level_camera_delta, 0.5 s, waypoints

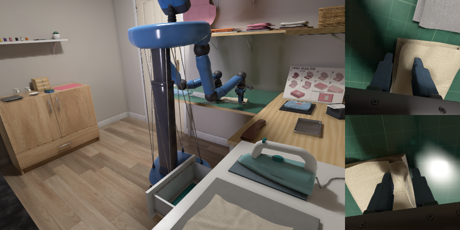R 561 552 1692, 7 99 11, -57 14 -81, 33. L 392 552 1805, 8 99 11, 57 -14 81, 34. Base. Camera 1380, -2 36 93, 100 6 0

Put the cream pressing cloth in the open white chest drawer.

R499515499500500499500 L500514499500500500500 B500500500
